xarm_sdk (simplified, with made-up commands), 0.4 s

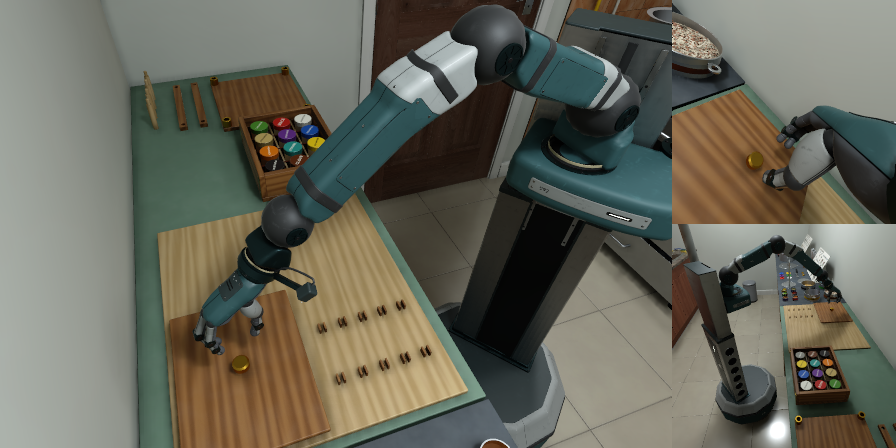R 678 -351 117, -1 0 -100, 86 -51 -1, 46, tips 15 16 125, 24 77 126, 6 78 125. Base. Camera 921 7 767, -60 -40 -70, -56 83 1
arm.set_servo_cartesian([677.6, -350.9, 117.4, -179.7, 0.1, 59.3])
arm.set_gripper_position(408)
arm.move_thumb(15.1, 16.3, 124.7)
arm.move_index(23.9, 77.1, 125.8)
arm.move_middle(6.4, 77.6, 124.9)
base.move(0.0, 0.0, 0.0)

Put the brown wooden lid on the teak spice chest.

arm.set_servo_cartesian([688.1, -344.4, 117.8, -180.0, 0.0, 60.1])
arm.set_gripper_position(406)
arm.move_thumb(15.3, 16.3, 124.8)
arm.move_index(24.0, 77.1, 125.9)
arm.move_middle(6.4, 77.7, 124.9)
